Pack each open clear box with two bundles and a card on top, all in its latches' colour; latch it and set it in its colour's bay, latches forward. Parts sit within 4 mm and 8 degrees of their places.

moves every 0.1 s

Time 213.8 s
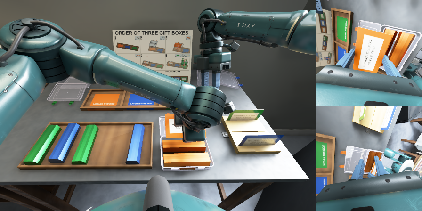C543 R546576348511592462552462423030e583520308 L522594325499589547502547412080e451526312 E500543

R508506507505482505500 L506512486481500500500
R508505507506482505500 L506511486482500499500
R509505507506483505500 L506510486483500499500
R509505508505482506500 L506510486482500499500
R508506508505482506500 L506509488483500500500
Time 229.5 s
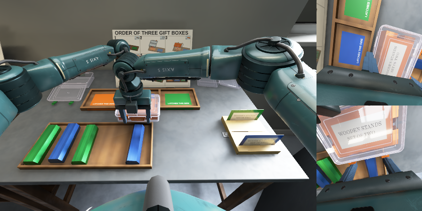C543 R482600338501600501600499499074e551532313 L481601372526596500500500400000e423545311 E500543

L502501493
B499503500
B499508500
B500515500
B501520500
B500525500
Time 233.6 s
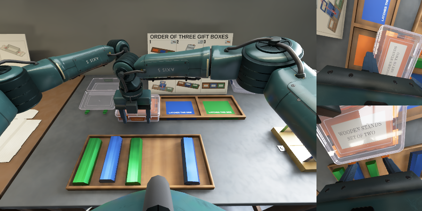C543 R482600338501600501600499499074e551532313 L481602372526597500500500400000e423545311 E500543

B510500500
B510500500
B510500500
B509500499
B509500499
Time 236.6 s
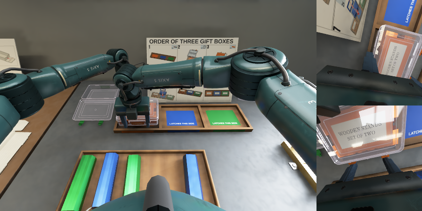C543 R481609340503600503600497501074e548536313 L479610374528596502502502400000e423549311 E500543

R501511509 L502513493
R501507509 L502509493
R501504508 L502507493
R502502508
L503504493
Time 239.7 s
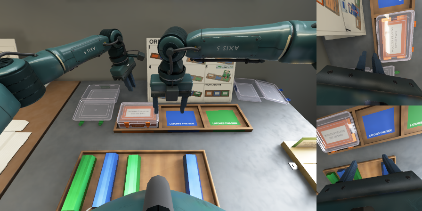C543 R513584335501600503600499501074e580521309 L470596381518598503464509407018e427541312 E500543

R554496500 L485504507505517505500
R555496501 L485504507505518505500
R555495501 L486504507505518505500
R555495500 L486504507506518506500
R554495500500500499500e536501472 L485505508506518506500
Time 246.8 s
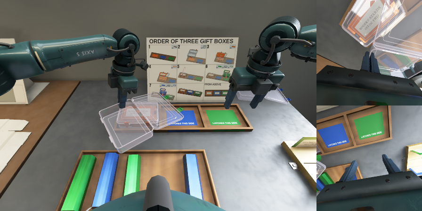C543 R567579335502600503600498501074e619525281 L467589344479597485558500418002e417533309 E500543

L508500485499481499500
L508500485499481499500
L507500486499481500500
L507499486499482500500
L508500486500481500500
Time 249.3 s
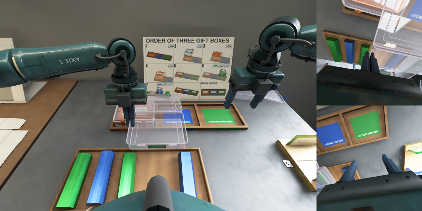C543 R567579335502600503600498501074e619525282 L478589323501597474600500501002e409535306 E500543

L500500500 B490478500
B488475500
B487472500
B486468500
B485466500
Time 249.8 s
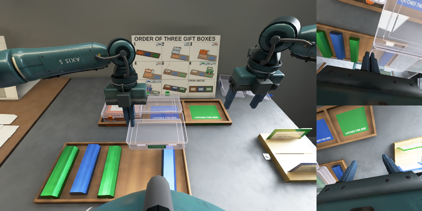C543 R567579335502600503600498501074e618525282 L478589323501597474600500501002e408535307 E500543

B483464501
B483463501
B483462500
B482461500
B482461500
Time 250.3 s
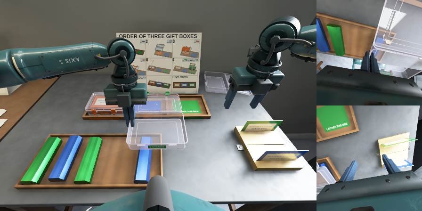C543 R567579335502600503600498501074e617525282 L478589323500597474600500501002e407535307 E500543

B483462500
B484464500
B484464500
B485467500
B486469500
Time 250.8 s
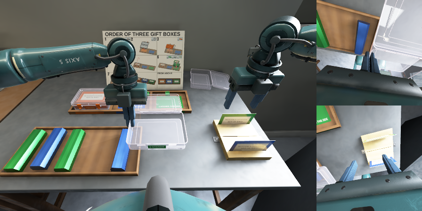C543 R567579335502600503600498501074e618525282 L478589323500597474600500501002e408535307 E500543

B487472500
B488475501
B490478501
B492482500
B494486499
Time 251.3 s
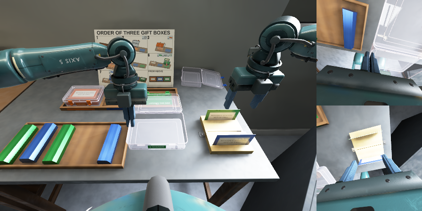C543 R567579335502600503600498501074e619525281 L478589323500597474600500501002e409535306 E500543

B496491500
B497495500
hold
hold
hold
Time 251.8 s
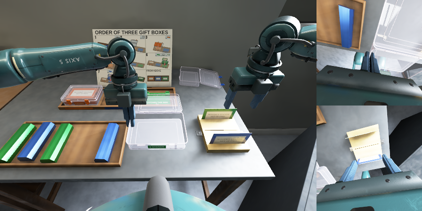C543 R567579335502600503600498501074e620525281 L478589323500597474600500501002e410535306 E500543

hold
hold
L500515500
L500532501500499500500
L500544501
L501546502
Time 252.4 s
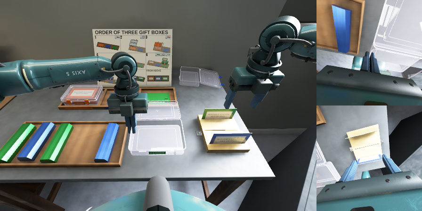C543 R567579335502600503600498501074e620525281 L478601323500597474600500501002e410541306 E500543

L501540501
L500530500
L500521500
L500516500500499500520
L500509501
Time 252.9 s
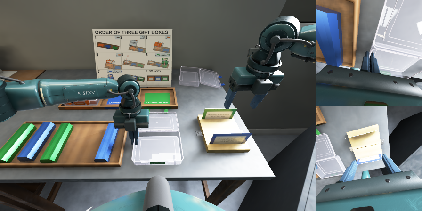C543 R567579335502600503600498501074e620525281 L478616323501597474600500502003e411548306 E500543

hold
hold
hold
hold
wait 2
R501501502500506500460 L500483499
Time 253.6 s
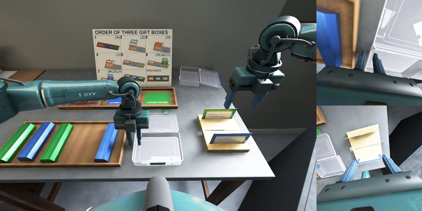C543 R567579335502600503600498501074e620525281 L478617323501597474600500502022e411549306 E500543

R502503504500512500460 L497468499501500500534
R503504506500515500460 L482468501502500500500
R504504507500517501500 L466478503503500500500
R504504507500518501500 L454488505504500500500
R504504506500519500500 L448496505505500500500
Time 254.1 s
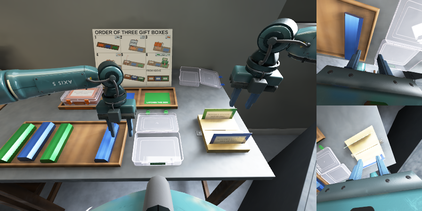C543 R568581338501600503596499473034e619526282 L466604324501598479600500502053e400542300 E500543

R503504507500519500500 L446500505506499500500e461494469
R503504507500519500500 L446501505506499501500e465494468
R504505507500518501500 L446500505505499501500e469496467
R504505507500518501500 L447500505505500501500
R504505506500518500500 L446500505505500501500
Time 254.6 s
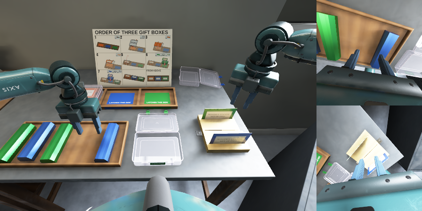C543 R570583341501600502583500445030e618526284 L440604326501599488600499503056e381540283 E500543

R504504506500518500500 L446500504505499501500
R504504507500518500500 L446501505506499501500
R504504507500519500500e498498502 L449503505506499500500
R504505507500518500500e498498502 L460511504505499500500
R504504507501518501500e498499502 L473517503504500501500
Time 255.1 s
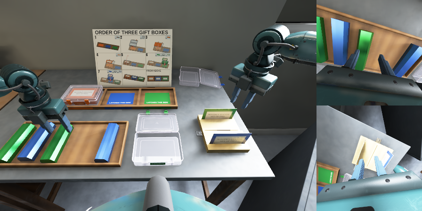C543 R572585345502600501560500420030e617526285 L412605329501600498600499505056e372541266 E500543

R504505507500518501500 L488513502
R504504507500519500500 L496505500
R503504507500519500500
R503504507500518500500
R504504507500518501500
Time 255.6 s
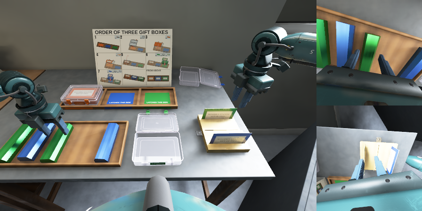C543 R574587349501600500526500403030e615527287 L407610329500600500600500504056e371542264 E500543

R504505506500518501500
R503504505500516500500
R502503505500512500500
R502501503501506500500
R501500501501502500500
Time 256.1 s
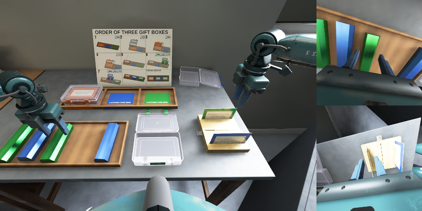C543 R576589351500600500501500400030e615528288 L407610329500600500600500504056e371542264 E500543

hold
hold
R499510502499500500500 L500507497
R499520504 L499513494
R500524504 L499516495
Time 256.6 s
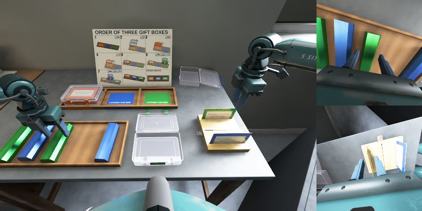C543 R576593352500600500501500400030e614529289 L407612328500600500600500504056e371542264 E500543

R500521502 L499515498
R500519501 L500509500
R500516500 L500504500
R500509500
hold
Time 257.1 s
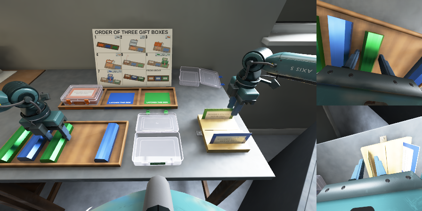C543 R576602353500600500501500400030e613533290 L407616327500600500600500504056e371543264 E500543

R500500500
R500500500500500500496 L500499500500500500496
hold
R500500500500500500496 L500500500500500500496
hold
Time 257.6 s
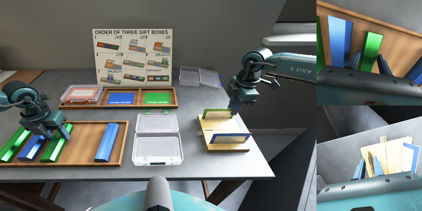C543 R576602353501600500501500400022e613533290 L407616327500600500600500504048e371543264 E500543

R500500500500500500496 L500500500500500500496
hold
R500500500500500500496 L500500500500500500496
hold
R500500500500500500496 L500500500500500500496
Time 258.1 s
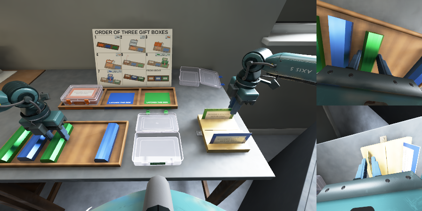C543 R576602353501600500501500400014e613533290 L407616327500600500600500504045e371543264 E500543

hold
R500500500500500500497 L500500500500500500505
hold
R500500500500500500497
hold
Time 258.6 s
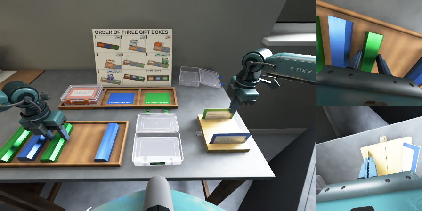C543 R576602353501600500501500400001e613533290 L407616327500600500600500504044e371543264 E500543

hold
hold
R500491500 L500484500
R500482500e500491499 L501469500
R500476500e500487498 L509466499500504500500
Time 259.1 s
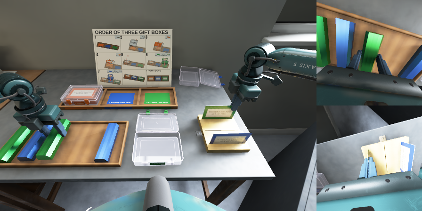C543 R576598353501600500501500400001e613532290 L408608327500600500600500504044e371542263 E500543

R500474500 L518474499500509500500
R500467501 L529485499500514500500
R500461500 L535495498500517500500
R500464500 L539500498500518500500e509497522
R500473500 L540501498500519500500e511497524
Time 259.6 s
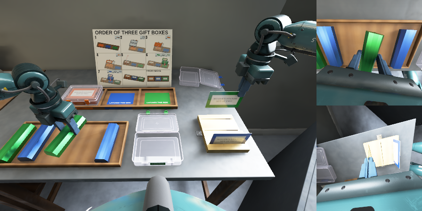C543 R576580353500600500501500400001e613525289 L425603326500600500597500475044e374540270 E500543

R500486500 L540500498500519500500e513499524
R500495500 L540500498500519500500e515500525
L541500498500519500500e517500527
L540501498500519500500e519500526
L540501498500519500500e520500526
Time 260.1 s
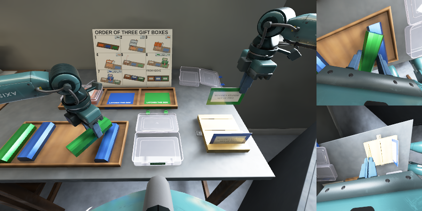C543 R576578353500600500501500400001e613523289 L446603325500600500582500443044e382540284 E500543

L539500498500519499500e522500525
L540500498500519499500
L540500498500519500500
L540500498500519500500
L540500498500519500500
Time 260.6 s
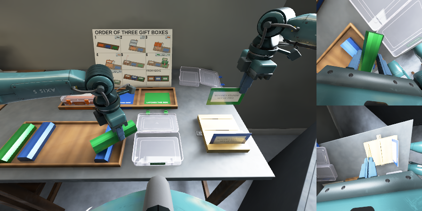C543 R576578353501600500501500400001e613523289 L467604325500600500557500418044e396540297 E500543

L540500498500519500500
L540500498501519500500
L539500498501519500500
L539500498500519499500
L540500498500519499500e534499514
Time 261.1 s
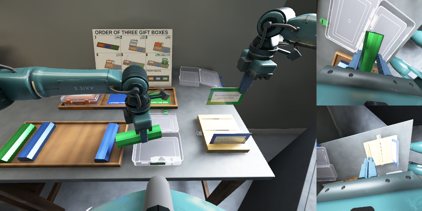C543 R576578353501600500501500400001e613523289 L489604324500600500524500403044e413541308 E500543

L539500497500519500500e534499512
L533500498500516500500e532498510
L526500499500512500500e524500506
L515500499501507500500e513500504
hold
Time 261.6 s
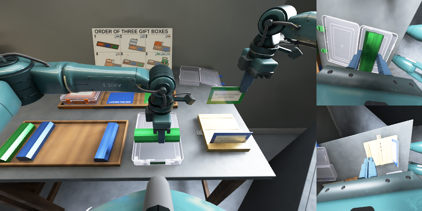C543 R576577353500600500501500400001e613523289 L502603323500600500502500400044e428540312 E500543

hold
hold
hold
hold
L501509502499500500500
L502519503499499500500
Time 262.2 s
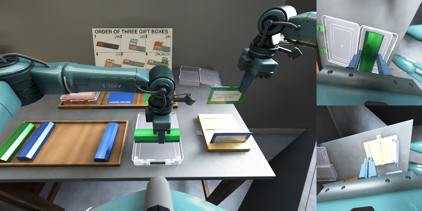C543 R576577353500600500501500400001e613523289 L502604323500600500502500400044e428541312 E500543

L501524502
L501523501
L500519500
L500514500500500500510
L500508500500500500504
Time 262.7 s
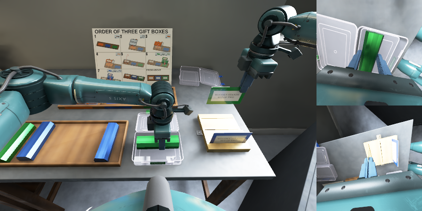C543 R576577353500600500501500400001e613523289 L503615324500600500503500400044e430546312 E500543

hold
hold
hold
hold
hold
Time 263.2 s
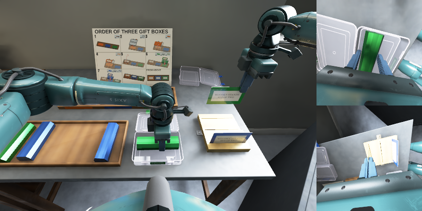C543 R576577353500600500501500400001e613523289 L503616324500600499502499400048e430547312 E500543

L496496500505500500500
L493492500509500500500
L491490499511500500500
L492491500510500500500
L494494502507500500500
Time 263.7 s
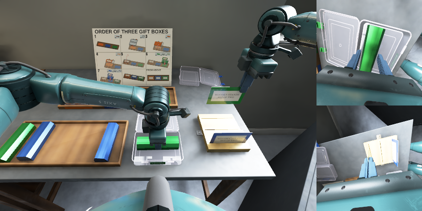C543 R576577353500600500501500400001e613523289 L499612324500599514502514401048e426543312 E500543

L497497505
L498500506
L499500507
L500500504
hold
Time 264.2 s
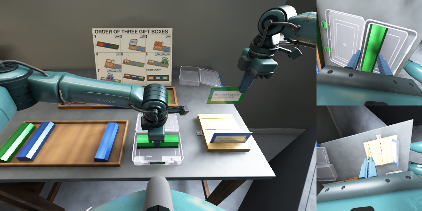C543 R576577353500600500501500400001e613523289 L499612326500599516502516401048e425542312 E500543

L500500500501500500500
hold
hold
L499485499499495500500
L495471499499489499508
